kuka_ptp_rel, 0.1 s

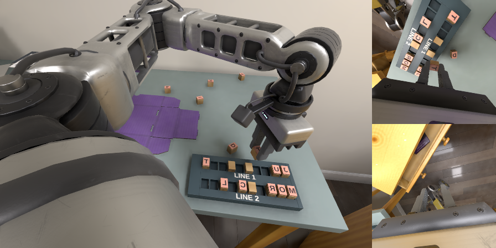R joints 93 98 -79 133 -81 100 -101, 270 -370 113, 0 0 -100, -68 -74 0, 34. L joints 92 47 -88 125 -87 92 -127, 348 152 76, 0 0 -100, 41 91 0, 21. Torso joints 311. Base. Head 54 46. Camera 87 65 386, 41 57 -72, 81 -58 0

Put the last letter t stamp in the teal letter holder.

R: PTP_REL {A1 -0.01, A2 0.01, A3 -0.01, A4 0.05, A5 -0.02, A6 -0.03, A7 0.04}
L: PTP_REL {A1 -0.46, A2 -0.86, A3 -0.32, A4 0.19, A5 -0.64, A6 -0.37, A7 -4.08}
L: GRIP(0.0)
